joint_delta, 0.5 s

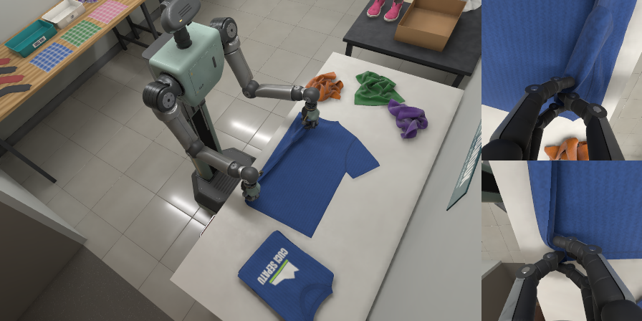R joints 7 -1 5 99 -4 -114 1, 470 -255 847, -13 0 -99, 99 -3 -13, 0, tips 0 -4 143, 23 -4 144, 0 14 148, -23 -7 141. L joints 16 -3 6 95 -11 -111 5, 541 243 883, -1 0 -100, -100 1 1, 0, tips 0 2 142, 23 10 141, 0 -14 149, -23 8 141. Torso joints 834. Base. Camera 971 -744 2266, -39 38 -84, 83 54 -14

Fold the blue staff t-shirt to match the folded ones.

R528504498449500496500499t500519488i500494496m500482493r500500500 L586517486333508524509500t500483489i500502499m500520491r500500500 B500500500
